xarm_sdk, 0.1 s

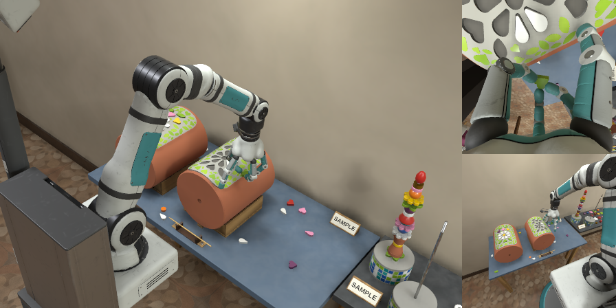R 556 -3 243, -3 3 -100, 14 -99 -3, 21, tips 0 -18 133, 89 -29 145, 11 14 132, -11 15 133, -89 -29 145. Base. Camera -457 -771 1298, 61 50 -61, 66 -75 4
arm.set_servo_cartesian([555.9, -3.5, 243.1, -178.0, 1.6, 8.4])
arm.set_gripper_position(112)
arm.move_thumb(0.0, -18.4, 132.8)
arm.move_index(89.1, -28.8, 144.9)
arm.move_middle(11.4, 14.4, 132.4)
arm.move_ring(-10.6, 15.2, 132.8)
arm.move_little(-88.8, -29.1, 145.4)
base.move(0.0, 0.0, 0.0)

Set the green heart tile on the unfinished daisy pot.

arm.set_servo_cartesian([535.8, 48.9, 258.3, -178.6, 1.2, 10.4])
arm.set_gripper_position(33)
arm.move_thumb(0.0, -12.4, 128.8)
arm.move_index(90.0, -29.4, 145.3)
arm.move_middle(8.1, 9.7, 128.5)
arm.move_ring(-8.9, 11.8, 130.5)
arm.move_little(-88.6, -29.2, 145.5)
base.move(0.0, -0.1, 0.0)
